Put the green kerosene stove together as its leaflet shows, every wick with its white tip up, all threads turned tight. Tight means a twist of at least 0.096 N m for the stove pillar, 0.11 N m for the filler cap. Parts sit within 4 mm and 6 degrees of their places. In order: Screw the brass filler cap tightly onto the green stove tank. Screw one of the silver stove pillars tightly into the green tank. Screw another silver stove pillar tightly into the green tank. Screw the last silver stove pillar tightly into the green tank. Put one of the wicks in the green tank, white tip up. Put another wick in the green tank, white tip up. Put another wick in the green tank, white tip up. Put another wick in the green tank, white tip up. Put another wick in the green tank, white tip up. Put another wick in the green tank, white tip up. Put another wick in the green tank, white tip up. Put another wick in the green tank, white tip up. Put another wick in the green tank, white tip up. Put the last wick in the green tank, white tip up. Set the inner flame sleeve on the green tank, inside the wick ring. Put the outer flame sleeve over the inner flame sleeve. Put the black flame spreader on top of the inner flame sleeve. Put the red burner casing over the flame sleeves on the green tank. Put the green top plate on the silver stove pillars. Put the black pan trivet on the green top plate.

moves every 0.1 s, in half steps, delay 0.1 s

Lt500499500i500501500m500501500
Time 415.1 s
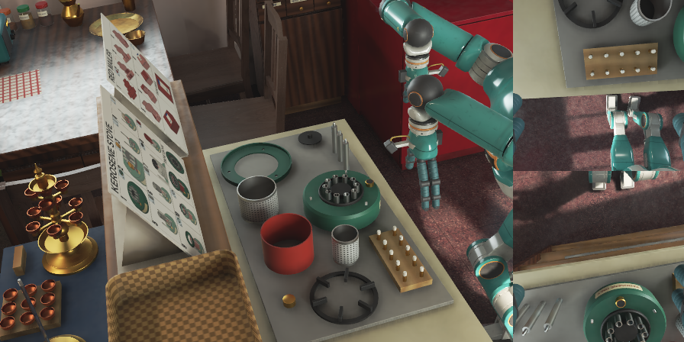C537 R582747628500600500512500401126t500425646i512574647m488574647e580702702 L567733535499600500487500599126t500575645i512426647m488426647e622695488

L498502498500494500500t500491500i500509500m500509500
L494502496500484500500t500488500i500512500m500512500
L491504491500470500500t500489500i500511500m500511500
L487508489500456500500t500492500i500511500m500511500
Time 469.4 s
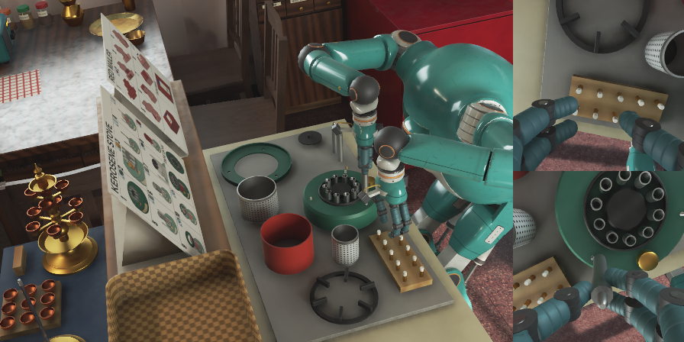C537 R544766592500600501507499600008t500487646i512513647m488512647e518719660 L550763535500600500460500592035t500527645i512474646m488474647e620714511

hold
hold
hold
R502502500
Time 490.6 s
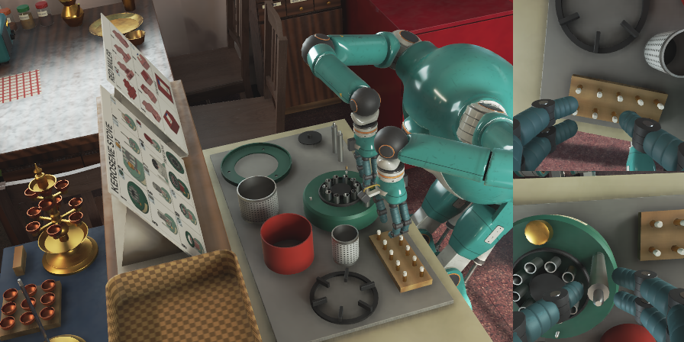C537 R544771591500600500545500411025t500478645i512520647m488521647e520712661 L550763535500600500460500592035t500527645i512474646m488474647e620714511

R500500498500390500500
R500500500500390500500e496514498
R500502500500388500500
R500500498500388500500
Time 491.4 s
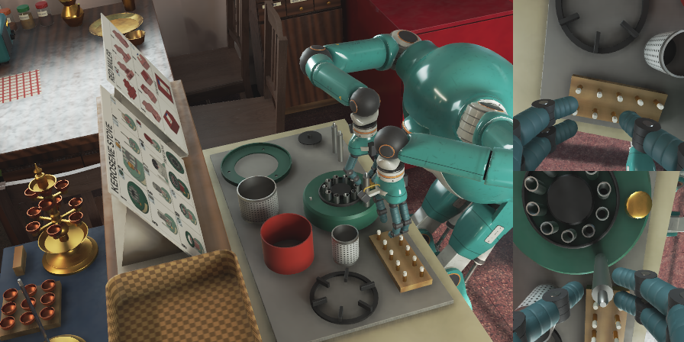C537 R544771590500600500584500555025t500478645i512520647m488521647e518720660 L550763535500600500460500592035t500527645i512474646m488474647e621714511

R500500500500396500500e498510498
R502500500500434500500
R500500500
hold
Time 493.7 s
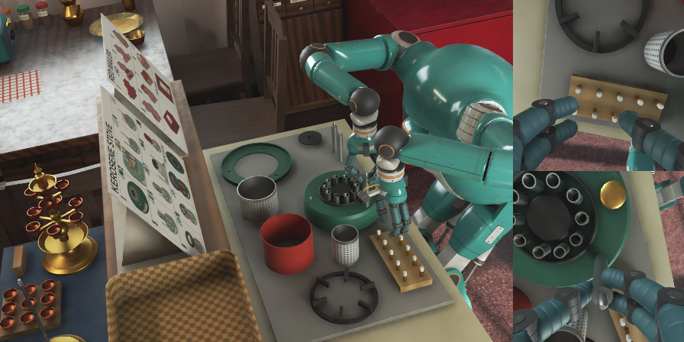C537 R544771591500600500597500476007t500488645i512510646m488513646e518717661 L550763535500600500460500592035t500527645i512474646m488474647e620715511

R500498496500614500500
R500498496498614502500
R502498498498614502500e508476503
R500498496498616500500
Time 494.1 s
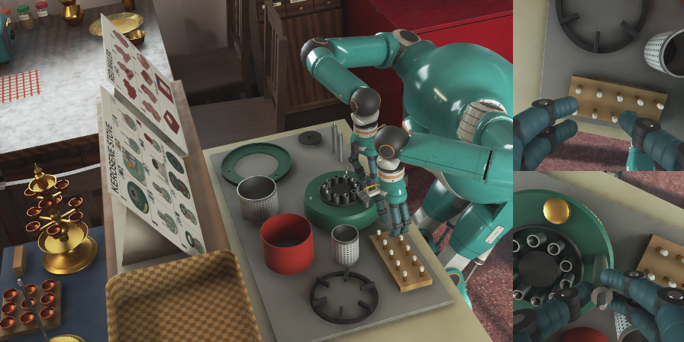C537 R544771591500600500545501411006t500488645i512510646m488513646e520712661 L550763535500600500460500592035t500527645i512474646m488474647e620714511

R500498496498616500500
R498498496498614500500e510474501
R498498498498596500500
R498498498500562500500
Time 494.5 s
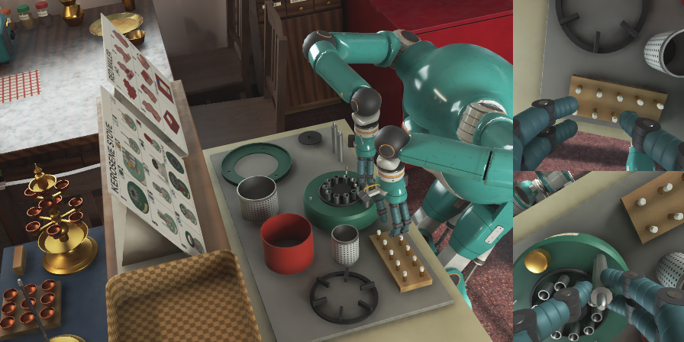C537 R544771591500600500466500406006t500488645i512510646m488513646e521707662 L550763535500600500460500592035t500527645i512474646m488474647e621714511

R498498498500540500500
R498498498500534500500
R496498498500532500500
R496498498498530502500e506486500
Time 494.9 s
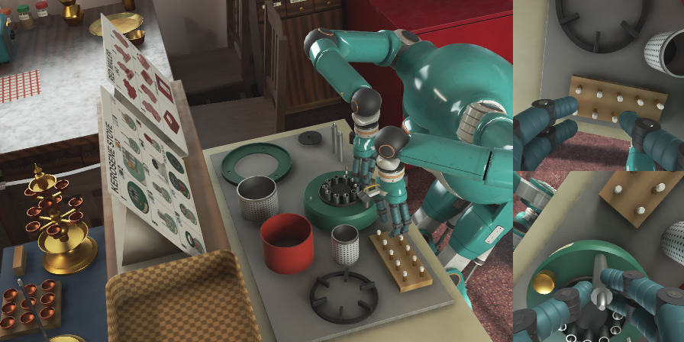C537 R544771591500600501441501419006t500488645i512510646m488513646e522706661 L550763535500600500460500592035t500527645i512474646m488474647e620714511

R496498500498532502500
R496498500500532500500
R496498500500532500500
R496498500500532500500
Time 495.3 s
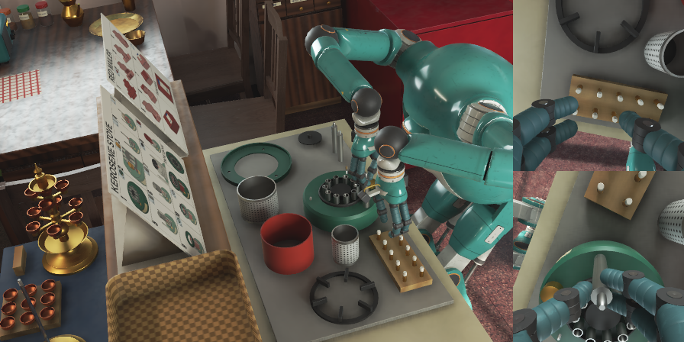C537 R545771591500600500421500438006t500488645i512510646m488513646e523704661 L550763535500600500460500592035t500527645i512474646m488474647e621714511

R496498500500532500500
R498498500500532502500
R498498500500532502500e508484501
R496498500500532500500
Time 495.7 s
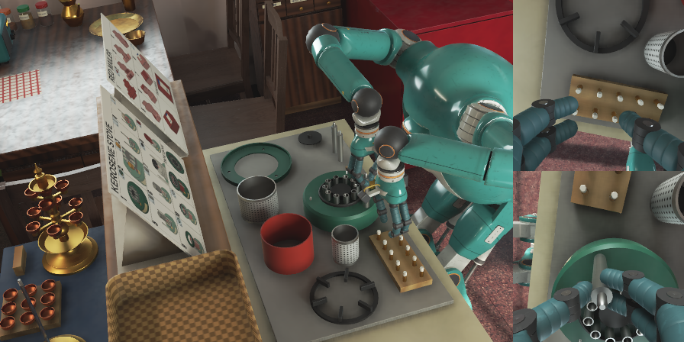C537 R545771590500600500410500456006t500488645i512510646m488512646e524702661 L550763535500600500460500592035t500527645i512474646m488474647e621714511

R496498500500528500500
R496498500498520500500
R496498500498512500500
R496498500500510500500i500491496
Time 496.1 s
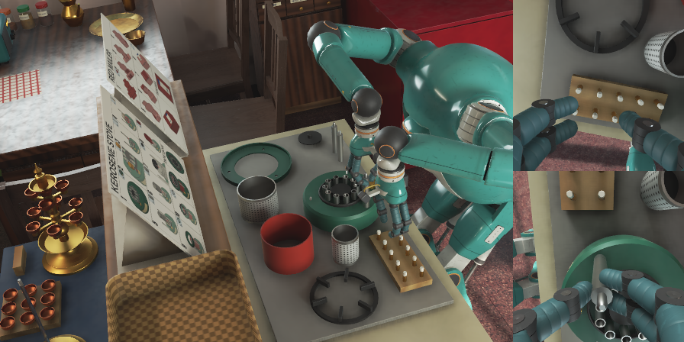C537 R545771590500600500404500472006t500488645i512509646m488513646e524701661 L550763535500600500460500592035t500527645i512474646m488474647e621714511

R496498500500512500500
R496498502500512500500
R496498502500510502500
R496498502500510502500
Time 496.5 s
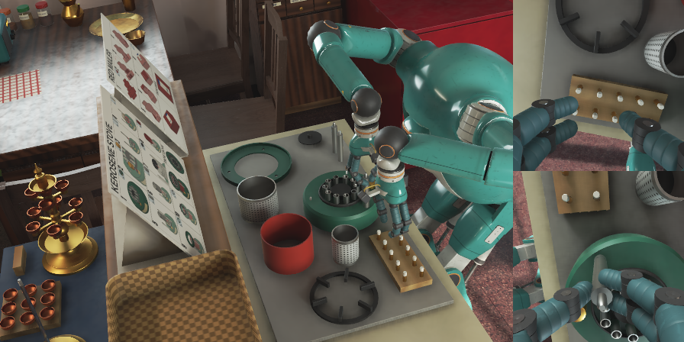C537 R545771590500600500402500479006t500488645i512508646m488513646e525700661 L550763535500600500460500592035t500527645i512474646m488474647e621714511

R498498502500512500500
R500500500500496500500
hold
hold
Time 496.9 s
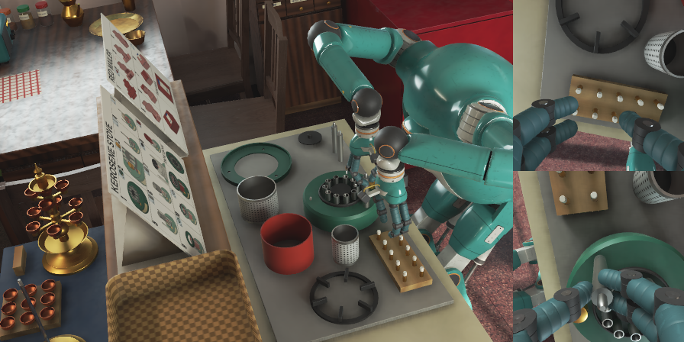C537 R545771590500600500402500479006t500488645i512508646m488513646e525701661 L550763535500600500460500592035t500527645i512474646m488474647e620714511

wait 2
Rt500509496i500496498m500492497
R498498502t500501500i500499500m500499500
R498496502t500499500i500501500m500501500
Rt500498500i500503500m500502500
R500496502t500497500i500504500m500504500
R500492502500498500500t500493500i500510500m500507500
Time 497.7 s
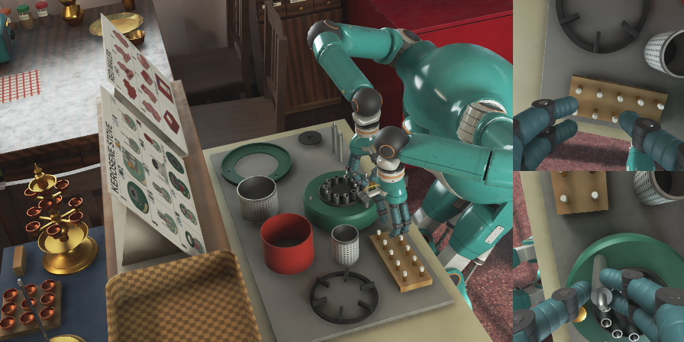C537 R544771590500600500402500479011t500485645i512510646m488515647e525700661 L550763535500600500460500592035t500527645i512474646m488474647e621714511

R500480500500488500500t500493500i500511500m500505500
R500462502500474500500t500496500i500509500
R499436510500452500500i500504500
R496424526500432500500i500500501e496478528
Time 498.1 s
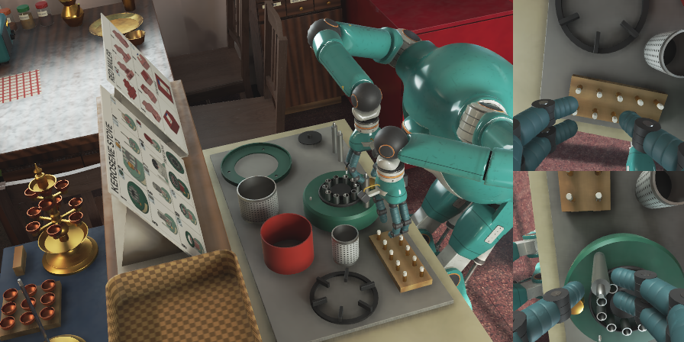C537 R544765591500600500406500465025t500478646i512521646m488521647e525698663 L550763535500600500460500592035t500527645i512474646m488474647e621714511

R492444554500422500500i500499500e482484551
R488474577502420500500i500499500
R485506593502424500500
R484526603502430500500
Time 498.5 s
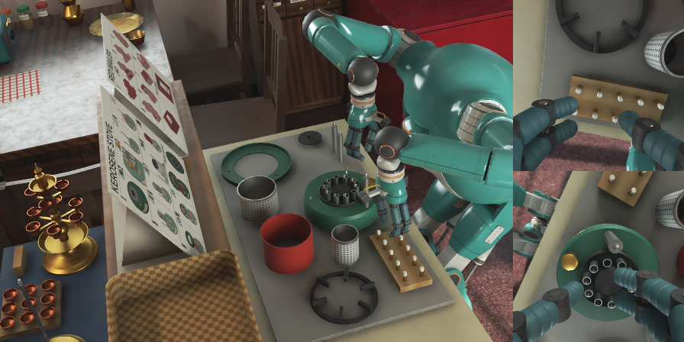C537 R542755604500600500442499419025t500478646i512521646m488521647e518698678 L550763535500600500460500592035t500527645i512474646m488474647e621714511

R484536605502434500500e461532595
R484536605502434500500e468532600
R484536605502432498500e476534604
R482538605502432498500
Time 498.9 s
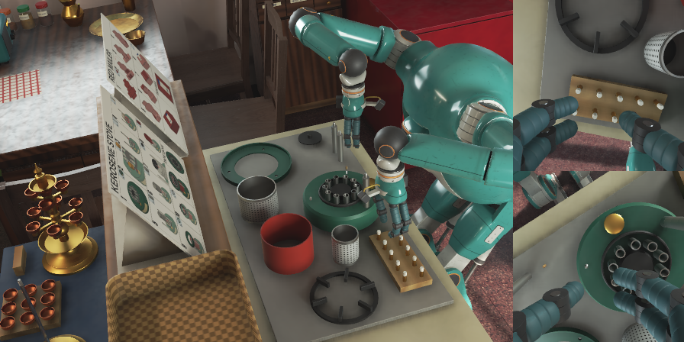C537 R539762627500600499490499401025t500478646i512521646m488521647e511706700 L550763535500600500460500592035t500527645i512474646m488474647e621714511

R484538605502434500500
R484536605502434500500
R484534603502434500500
R484534599502438500500
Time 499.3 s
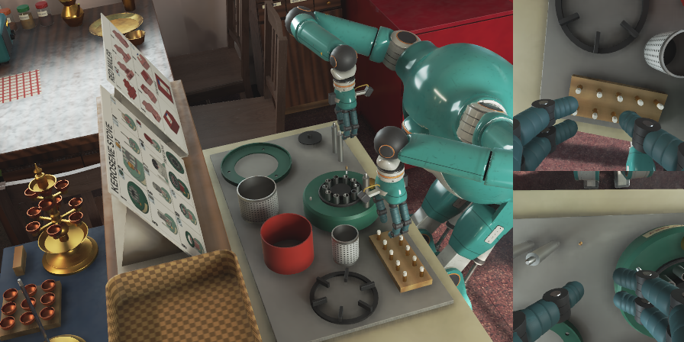C537 R535770651500600500539499408025t500478646i512521646m488521647e512715725 L550763535500600500460500592035t500527645i512474646m488474647e621714511

R488528579502450500500e529522588
R492518554502464500500e525510562
R496508526502482500500e514502529
hold
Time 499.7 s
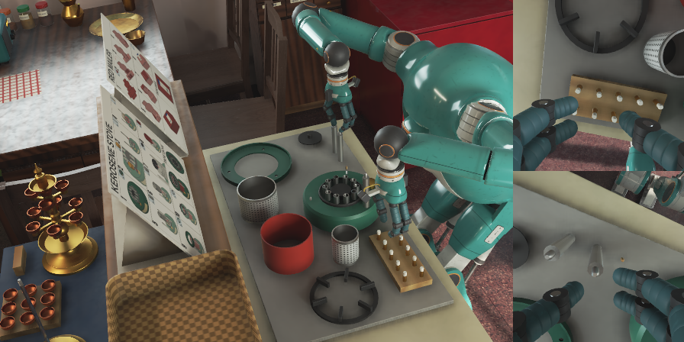C537 R533776666500600500567500426025t500478646i512521646m488521647e517718739 L550763535500600500460500592035t500527645i512474646m488474647e621714511

hold
R500500498500500500500
R500502500
R502512498
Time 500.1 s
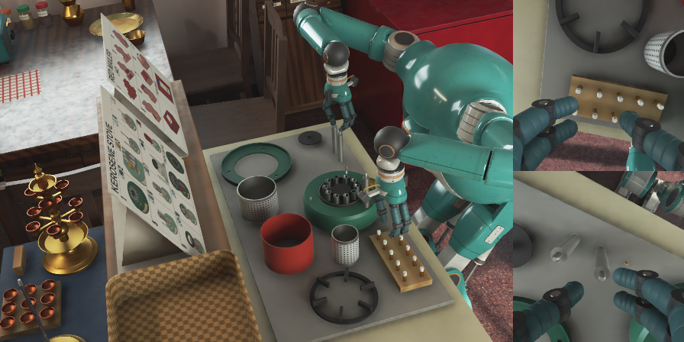C537 R533776666500600500568500427025t500478646i512521646m488521647e517718739 L550763535500600500460500592035t500527645i512474646m488474647e621714511

R502522498
R502530498
R500536498
R500536498
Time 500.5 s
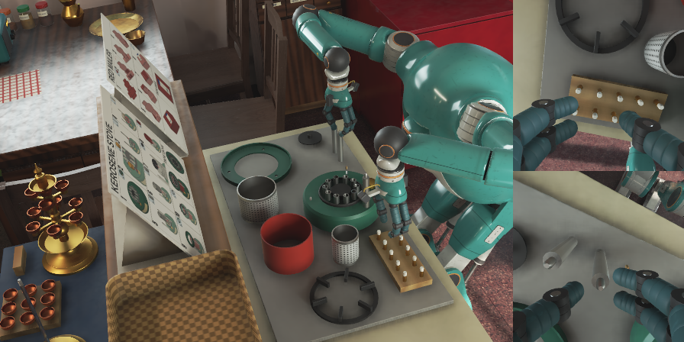C537 R534782666500600500568500427025t500478646i512521646m488521647e516722738 L550763535500600500460500592035t500527645i512474646m488474647e621714511

R500532500
R500518500
hold
hold
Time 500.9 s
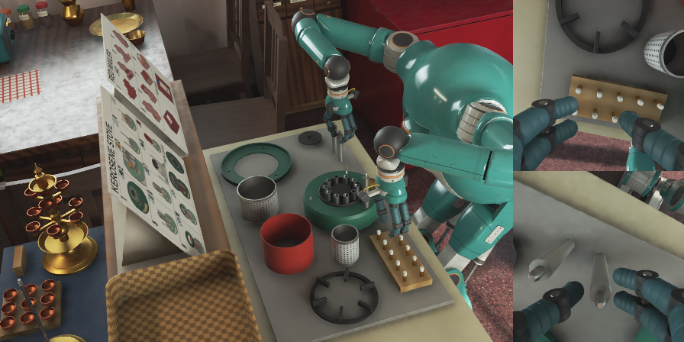C537 R534786666500600500568500427025t500479646i512521646m488521647e515724738 L550763535500600500460500592035t500527645i512474646m488474647e621714511

Rt500504500i500496500m500495500
Rt500505500i500495500
Rt500505500m500495500
Rt500505500i500495500m500494500
Rt500505500i500495500m500495500
